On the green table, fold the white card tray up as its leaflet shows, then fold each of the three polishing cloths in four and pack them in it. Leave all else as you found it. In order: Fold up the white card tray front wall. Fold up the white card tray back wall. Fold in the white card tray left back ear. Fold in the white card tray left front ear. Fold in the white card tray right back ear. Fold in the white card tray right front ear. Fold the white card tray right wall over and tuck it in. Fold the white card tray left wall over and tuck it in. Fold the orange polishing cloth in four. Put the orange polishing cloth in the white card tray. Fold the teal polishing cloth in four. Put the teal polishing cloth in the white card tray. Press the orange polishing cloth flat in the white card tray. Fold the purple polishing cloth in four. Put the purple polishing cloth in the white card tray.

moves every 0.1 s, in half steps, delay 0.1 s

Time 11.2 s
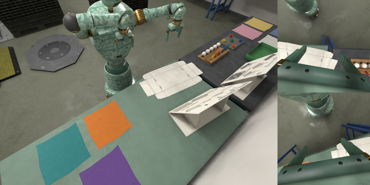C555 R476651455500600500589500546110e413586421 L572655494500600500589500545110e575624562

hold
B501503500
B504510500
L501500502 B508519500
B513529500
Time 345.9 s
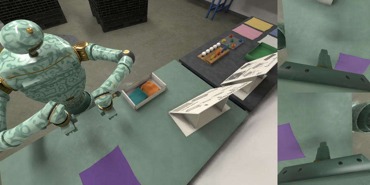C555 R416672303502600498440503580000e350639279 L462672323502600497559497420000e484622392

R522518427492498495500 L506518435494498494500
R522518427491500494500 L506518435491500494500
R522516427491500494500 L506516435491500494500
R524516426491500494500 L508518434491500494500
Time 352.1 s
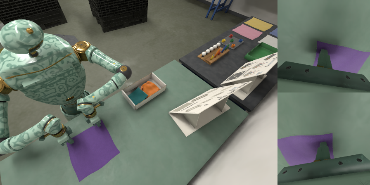C555 R400703296513598483441522578000e327670282 L436703323513598483559479422000e480641383

hold
R498508501 L499508503500500500510
R498502501 L499502503503500501506
R498492501504500502510 L499492503504500502508
R499478498505500504508 L499480498504500502500
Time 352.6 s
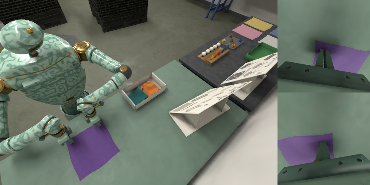C555 R400703296513598484440521578000e327669281 L436703323512598484560480422002e480640383

R501468494505500504504 L502466496504500502509
R506468487505500504500 L509468487505500504500
R512474478506500506512 L518474479508500505509
R516482469508502505500 L524484471509502506500
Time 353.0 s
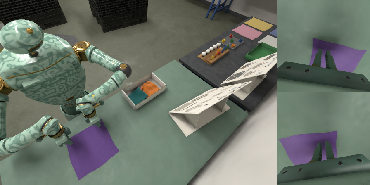C555 R401697293509599487440516578023e329663279 L437697321510599487560484422023e480636382

R519488462508502505509e517494501 L528488466507502507509
R520490461509502506500 L528492466506502506500
R520492461509502506509 L528492466508502505509
R519492459508502505500 L530492465508502505500
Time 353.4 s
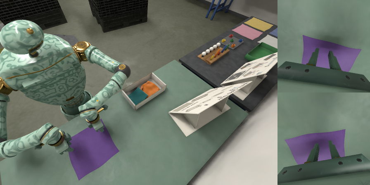C555 R405694285505600494441508580041e333660278 L443694314505600493559491420041e478635379

R520492461508502505506 L527492464508502505506
R518492465505502504500 L524494471506502506500
R515492471504502502503 L520494475505500504503
R510494479502500503500 L517494482504500502500
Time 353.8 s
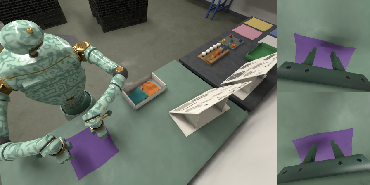C555 R409693277501600499441501581050e338657279 L449693306501600499558499419050e475635375

R506498487501500502500 L510496486
R503498493 L506498494
L500500500500500500500
L498498501
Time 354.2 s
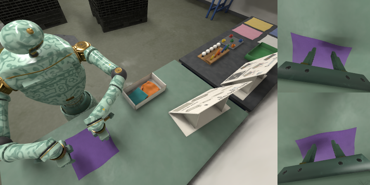C555 R411692274500600501442499581050e341656279 L451692304500600501558500419050e473635372

R498500501500500500500
L500500500
R498504501 L500506500
R498510501 L498512501
R497518502 L497518502
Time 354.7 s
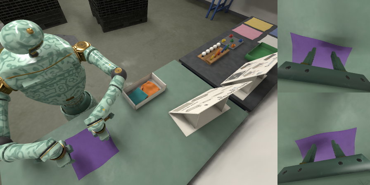C555 R410693274500600500442499581050e340656279 L451693304500600501558501419050e473635372

R498524504e496524509 L497522502
R496528505500502500500e498528511 L497528502
R496530505 L498530504498502501500
R496528505 L498526504
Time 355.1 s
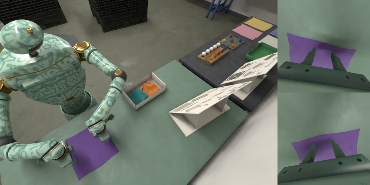C555 R410699275499600501442499582050e340661281 L450699304500600501558501419050e473638372

R498522504 L499522503
R497516502 L498516501499500498500
R497512502499502498500 L497512499
R498506501 L498506501
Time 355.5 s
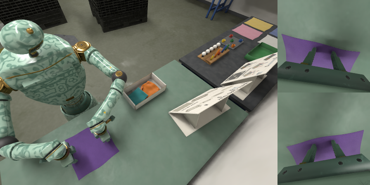C555 R409703276500600501443499582050e339664282 L450703304500600500557500418050e473642373

hold
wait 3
R500504500 L500504500
hold
R498506501 L498506501
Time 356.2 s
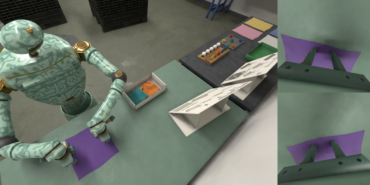C555 R409704275500600500443500582050e339665282 L450704304500600500557500418050e473642373

hold
hold
R500508500
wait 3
R498506501
L500506500501500502500
hold
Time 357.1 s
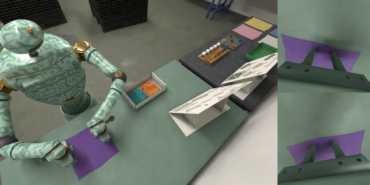C555 R409704276500600500443500582050e339665282 L450704304500600500557500418050e473642373

hold
hold
R500508500
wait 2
R498508501500500500490 L500508500501500502490
R498506501500500500490 L500508500501500502490
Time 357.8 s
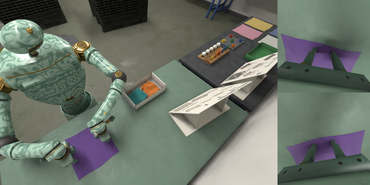C555 R409704276500600500443500582050e339665282 L450704304500600500557500418050e473642373

hold
R500508500501500502504 L499506503503500501504
R500508500501500502497 L499506503503500501497
R500506500
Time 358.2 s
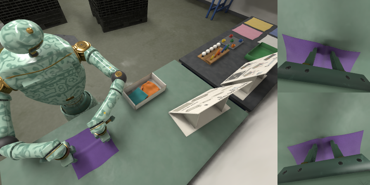C555 R409704276500600500443500582044e339665282 L450704304500600500557501418044e472642372

L498508501
hold
R498506501500500500492 L498506501501500502492
hold
R500508500 L499508503
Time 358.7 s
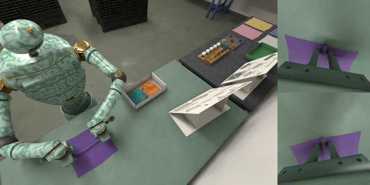C555 R409704276500600500443500582029e339665282 L450704304500600500557500418030e472642372

hold
R500506500500500500495 L498506501501500502494
hold
L498508501
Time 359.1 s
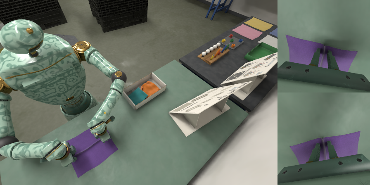C555 R409704276500600500443500582025e339665282 L450704304499600500557500418024e472642372

hold
R498508501502500499493 L499508503500500500494
L499506503
hold
R500506500 L500508500
R500506500501500502494 L500508500503500501494
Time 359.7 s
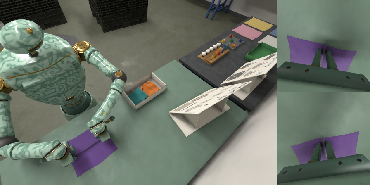C555 R409704276500600500443500582018e338665282 L450704304500600500557500418018e473642373

hold
R498508501
L499506503
R498506501500498500495 L499506503501500502495
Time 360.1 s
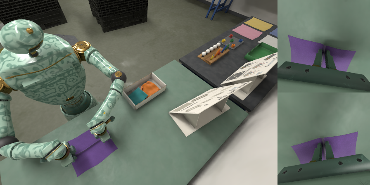C555 R409704276500600500443500582012e339665282 L450704304500600501557500418013e472642372

L498508501
R500508500500500500503
hold
R500506500500500500495
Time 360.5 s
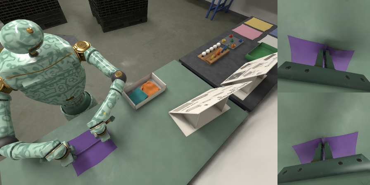C555 R409704276500600500443500582008e339665282 L450704304500600501557501418007e472642372

hold
hold
R499508498 L498506501
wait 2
L500508500
R498506501
hold
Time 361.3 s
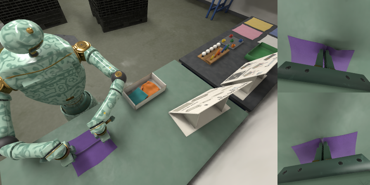C555 R409704276500600500443500582002e339665282 L450704304500600501557501418006e472642372

hold
R499508498
L500506500
hold
hold
L500508500
hold
R500506500
hold
hold
R499508498 L500506500
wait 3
R500506500 L500508500
hold
hold
R499508498
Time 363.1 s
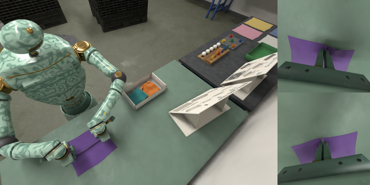C555 R409704276500600500443500582002e339665282 L450704304500600501557501418006e472642372

hold
L500506500
hold
R500506500 L500508500
hold
hold
R499508498
L500506500
hold
R499506498
L500508500
hold
R500508500
hold
L500506500
hold
R499506498 L500508500
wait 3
R500508500 L500506500
hold
hold
L500508500
R499506498
hold
hold
R500504500 L500506500
R500502500 L500504500
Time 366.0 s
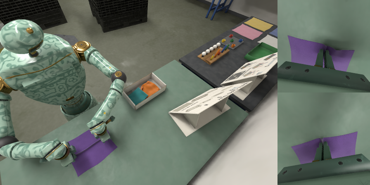C555 R409704276500600500443500582002e339665282 L450704304500600501557501418006e472642372

R499500498 L500502500
R499498498 L500500500
R498496501 L498498501
R498496501 L499496503500500500495
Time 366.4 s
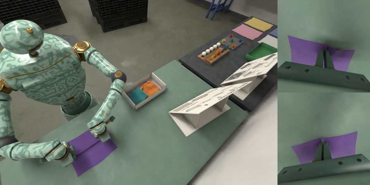C555 R409704275500600500443500582002e338665282 L450704304499600501557501418005e472642372

R500494500 L501494502
R500494500 L500494500
R498494501
R498496501 L498496501
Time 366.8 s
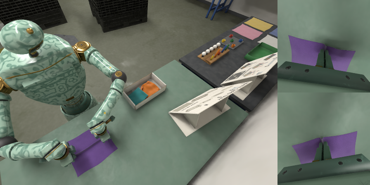C555 R409703276500600500443500582002e339664282 L450703304499600501557501418002e473641372

L498496501
hold
hold
R500492500 L500492500
R500486500 L500486500
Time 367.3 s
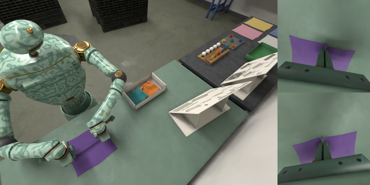C555 R409702276500600500443500582002e338663281 L450702304499600501557501418002e473641372

R500478500 L499478503497498499500
R500472500501498502500 L499472503
R500466500 L500468500500498500500
R502466499500498500500 L500466500
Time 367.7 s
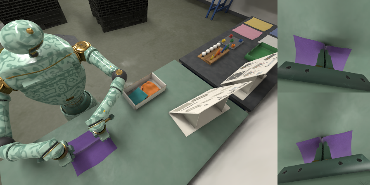C555 R409698275500600500442500582002e339660280 L450698304500600500558500419002e473639373

R501464497500496500500 L498462501500498500500
R502462499 L499462503500496500500
R502462499500498500500 L500462500
R501464497500498500500 L502464499500498500500
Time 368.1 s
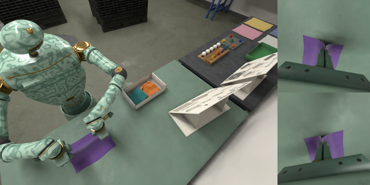C555 R410690275500600500441500580002e340654278 L450690304500600500560500420002e474634373

R504464495 L502464496
R507466493500498500500 L504466495499498498500
R508468490e513482501 L507466493
R509468487 L510468489
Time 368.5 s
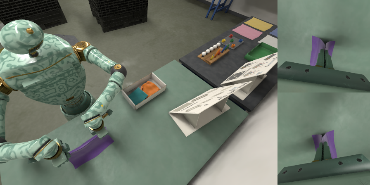C555 R411683274500600500439500580002e341648277 L451683303500600500561500421002e473629372

R511468484 L509466487
R512470485 L509468487
R510472489e511470498 L510472489
R506476491e505470497 L507478493
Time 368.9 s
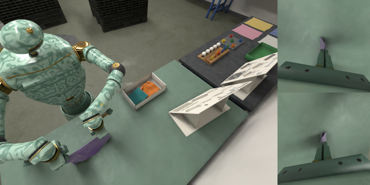C555 R413676270499600500439499579002e345643277 L453676301500600500561500421002e472625371

R502486496499500498500 L500488500497500499500
R498496504498500497500 L494496506496500498500
R490508511496500498500 L490508514496500498500
R486516516496500498500 L487518517496500498500
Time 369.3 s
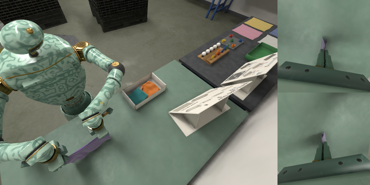C555 R414673269501600499439501579002e345640277 L454673300501600498561498421002e472624371

R484522520495500496500 L486522519495500496500
R482524521495500496500 L484524520494500494500
R484522520492500495500 L484524520493500493500
R487522520490500492500 L486522519490500492500
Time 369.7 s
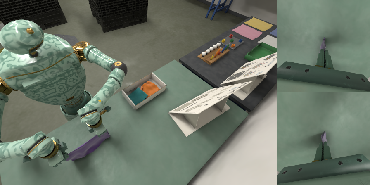C555 R411677273503600495439506579002e340644276 L451678304504600494561493421002e475626374

R487522520489500490500 L487522517489500493500
R484524520489500490500 L486524519489500493500
R484524520489500493500 L487524520489500490500
R486522519489500493500 L486522519489500490500
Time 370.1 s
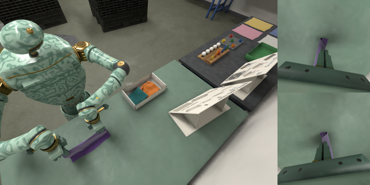C555 R408683277510599487440516578002e334650275 L448683308509599486560483422002e478629378

R486522519487500491500 L486522519489500490500
R486522519489500490500 L486522519487500491500
R486524519490500492500 L486522519487500491500
R486524519489500493500 L486522519489500490500
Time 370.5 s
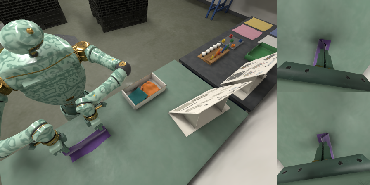C555 R405688281516596479442527577002e329656276 L445688312516596478558472424002e480632381

R486522519487500491500e479534511 L486522519489500490500
R486522519489498490500e477536512 L486522519489500490500
R486522519489500490500 L486522519487500491500
R486522519487500491500 L486522519489500490500
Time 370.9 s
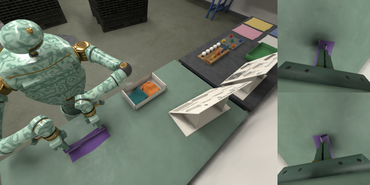C555 R402693285523593471443537574002e324663278 L442693316523592470556462427002e480635383

R486522519487500491500 L486520519489500490500
R484520520487500491500 L486520519489500490500
R482518521487500491500 L484518520487500491500
R483514522489500490500 L482514521487500491500
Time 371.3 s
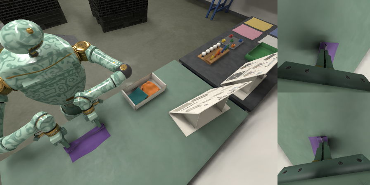C555 R399698289529588463446547570002e320668280 L439698320529588462553452430002e480638383

R483510525490500492500 L482510523489500490500
R480508525489500493500 L482508523490500492500
R482506521489500493500 L483506522491500494500
R486504519491500494500 L486504519493500493500
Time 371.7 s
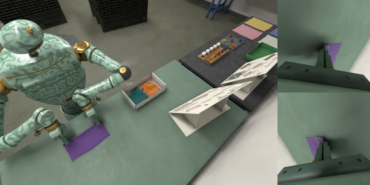C555 R395700294534583455450556566002e316672282 L435700324534582455550443435002e479641382

R488502515495500496500 L490502514494500494500
R492502510496500498500 L492502510
R497500507 L494500506499500498500
hold
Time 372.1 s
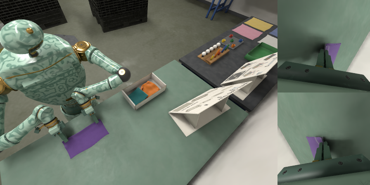C555 R393701297537579452452561563002e314674284 L432701327537579451548439437002e478643381

hold
hold
R500496500500500500511 L501496502500500500512
R498494501500500500521 L499494503500500500522
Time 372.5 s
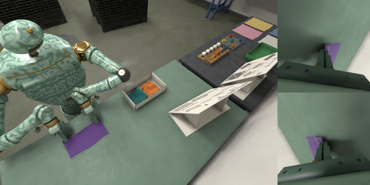C555 R393701297537579451452561563002e314675284 L432701328537579451548438437002e478643380

R498492504 L498492504
R494492506500500500505 L494492506500500500504
R491490513504500502500 L490490511504500502500
R487488517509500506500 L487488517509500506500
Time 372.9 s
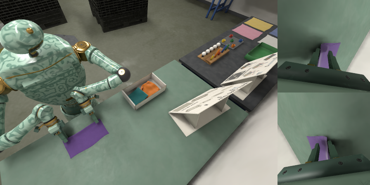C555 R392700298537579451452561563028e315674284 L432700328537579451548439437028e478642380

R487484517514500510500 L486484519512500511500
R488480515519500514506 L488480515519498514506
R492474510521500518500 L492474510522498517500
R495470503525500520506 L496470505526500519506
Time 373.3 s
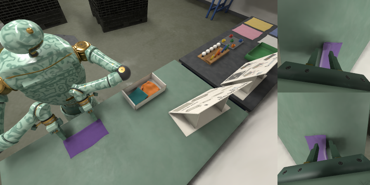C555 R390697301531586460448551568034e317670281 L429697332531586459552448432034e478638380

R502464496528500522500e523448476 L503466498527500521500
R508462490527502521500 L508464490526500522500
R507476493517500513500 L505476492516500514500
L502490496506500506500
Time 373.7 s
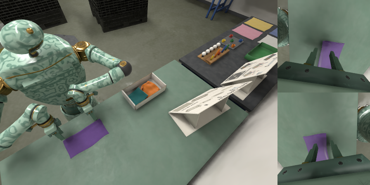C555 R390690301517596477442529576040e322659276 L430690331518596477558471424040e480631383

R498498501 L498498501
hold
hold
hold
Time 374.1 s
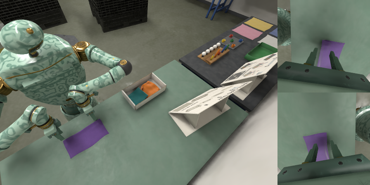C555 R390688300516597480441526577040e323658276 L430688331515597479559474424040e481631383

R500496500503504501500 L504496495503502501500
R500494500505506504504 L508494490505504504503
R500492500509508506500 L510490486509506506500
R500488500511510507504 L515488483513508509503
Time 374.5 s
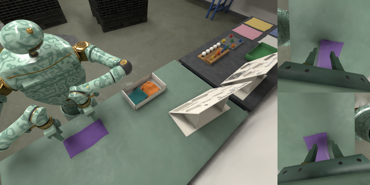C555 R390688300513597482443522579044e323656275 L431688329513597482558477422043e481631384

R500484500514512508500 L517484478516510511500
R501486502515512509500 L518484477516512511503
R501488502514514508500 L519484474516512511500
R500490504510516505500 L516486476516512511500
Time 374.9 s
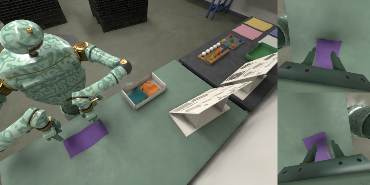C555 R391685300506599491449510586048e325651274 L435685324504600493553491415049e480630383

R502492506507520503500 L514490477511514507500
R503496508504522502503 L512492478505518504500
R504498510503522501500e507494500 L509496480502522503500
R502498511503522501500e507496500 L507498481501524502500
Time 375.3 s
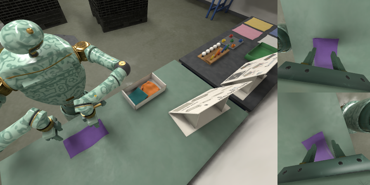C555 R391684301503600495463505593051e326647273 L438683319499600500542501409049e479630380

R502498511503522501500e507492500 L507498481501524502500
R502498511503522501500e507490500 L504498481501522502500
R502498511503522501500e507490500 L505500482501522502500
R502498511501522502500e509490499 L505500482501522502500
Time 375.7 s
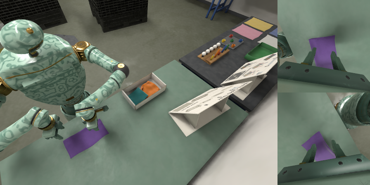C555 R392684303502600497479503598051e328646273 L439683315497600502525503403049e477632377

R504498510501522502500 L506498480499524503500
R504498510503522501500 L505498482499524503500
R502498511503522501500 L505500482501522502500
R503498512503524501500 L504500481501522502500
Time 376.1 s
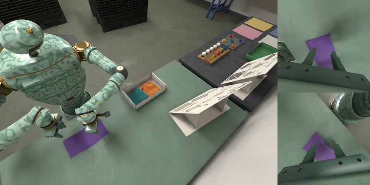C555 R393684305500600498495502600051e329644273 L441683311496600503508504400049e475634374

R505498511503524501500 L504498481501524502500
R506498510503522501500 L507498481501524502500
R508500509500522500500 L505500482501522502500
R511502510500522500500 L504500483501522502500
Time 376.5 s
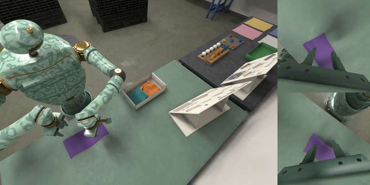C555 R394683307500600500513500599051e331641273 L442683306495600506490505401049e472635371

R514502510500522500500 L499500484499522503500
R514502510500522500500e517502504 L495500484499522503500
R515502509500522500500 L490502485499524503500
R515502509500522500500 L487502487499524503500
